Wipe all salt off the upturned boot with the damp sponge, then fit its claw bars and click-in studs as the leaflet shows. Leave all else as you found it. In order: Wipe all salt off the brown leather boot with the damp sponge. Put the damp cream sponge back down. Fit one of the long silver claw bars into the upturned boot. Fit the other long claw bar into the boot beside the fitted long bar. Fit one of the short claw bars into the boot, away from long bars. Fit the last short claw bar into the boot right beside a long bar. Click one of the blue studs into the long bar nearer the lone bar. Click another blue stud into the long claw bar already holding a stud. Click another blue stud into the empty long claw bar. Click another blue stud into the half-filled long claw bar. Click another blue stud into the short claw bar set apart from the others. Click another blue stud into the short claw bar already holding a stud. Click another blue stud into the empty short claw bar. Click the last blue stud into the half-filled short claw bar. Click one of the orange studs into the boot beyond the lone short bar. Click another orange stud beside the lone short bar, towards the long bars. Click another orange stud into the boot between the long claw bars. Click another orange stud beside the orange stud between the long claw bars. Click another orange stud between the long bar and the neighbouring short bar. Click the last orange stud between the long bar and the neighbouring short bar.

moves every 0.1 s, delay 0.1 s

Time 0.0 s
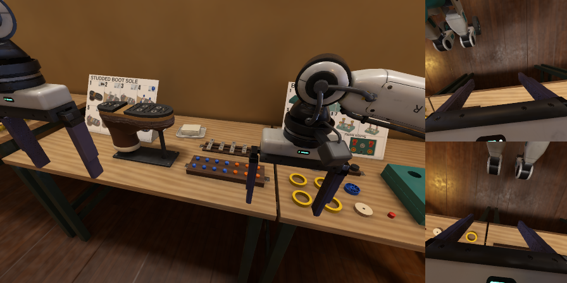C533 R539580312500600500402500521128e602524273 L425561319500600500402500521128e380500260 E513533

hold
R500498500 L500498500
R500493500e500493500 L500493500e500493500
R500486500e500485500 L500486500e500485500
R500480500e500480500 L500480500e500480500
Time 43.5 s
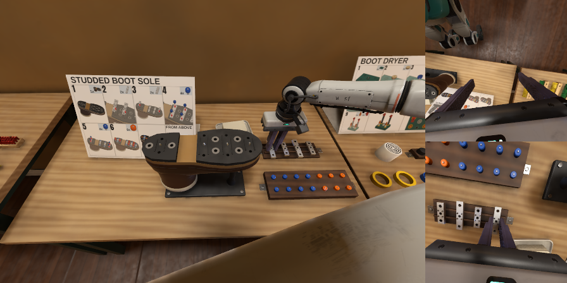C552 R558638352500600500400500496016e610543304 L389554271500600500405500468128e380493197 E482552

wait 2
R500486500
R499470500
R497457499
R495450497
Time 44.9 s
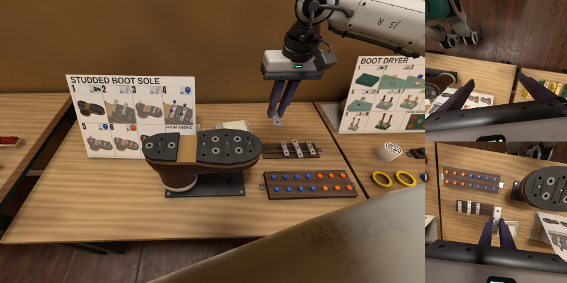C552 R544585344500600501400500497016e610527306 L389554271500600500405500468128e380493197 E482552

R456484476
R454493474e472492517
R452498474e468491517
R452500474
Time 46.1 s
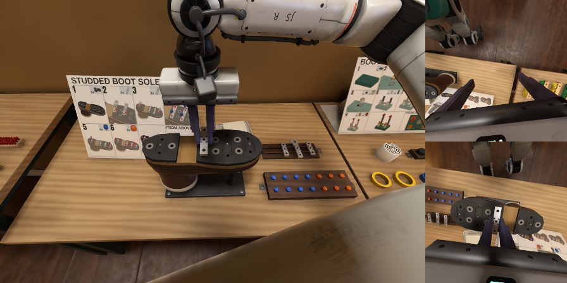C552 R496581317501600500400501497016e571521322 L389554271500600500405500468128e380493197 E482552

R500500500
hold
R500501500
R500505501500501500500
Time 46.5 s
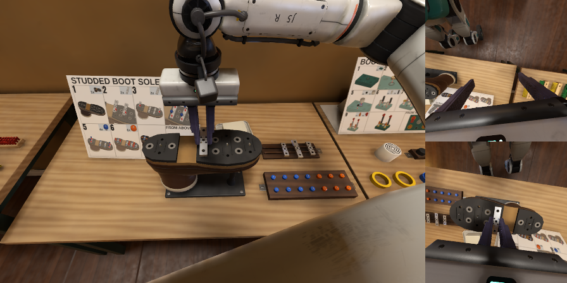C552 R496582316500600500400500497016e571522322 L389554271500600500405500468128e380493197 E482552

R500509501
R500510501e500501500
R500508501
hold
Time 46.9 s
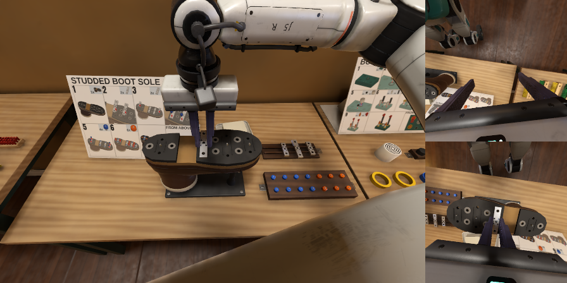C552 R496585317500600500400500498016e571523322 L389554271500600500405500468128e380493197 E482552

R500501500
hold
hold
R500501500500500500511
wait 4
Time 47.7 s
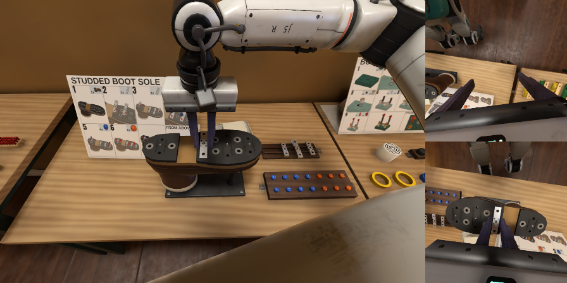C552 R496586317500600500400500498027e571523322 L389554271500600500405500468128e380493197 E482552

hold
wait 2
R502490501
R506481502
R517485506
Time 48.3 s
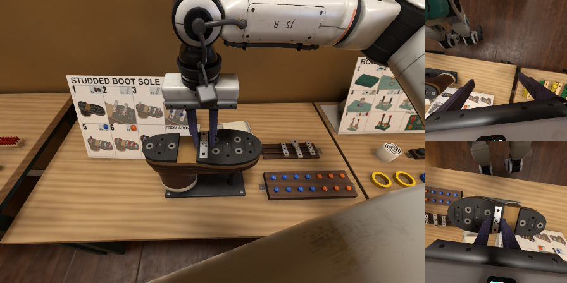C552 R497583317500600500400500498027e571522322 L389554271500600500405500468128e380493197 E482552

R529493511
R539498516
R546499519
R549500519
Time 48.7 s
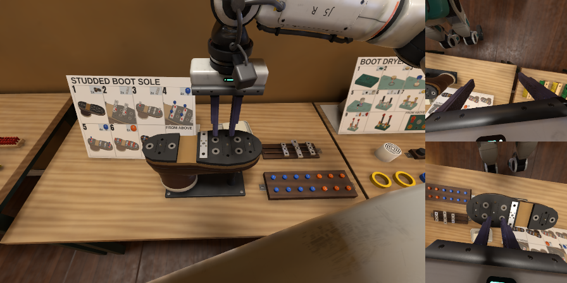C552 R511580323499600500400499498027e583522319 L389554271500600500405500468128e380493197 E482552

R549500519
R549501519
R549501519e534502478
R549503519500499499500e532503477
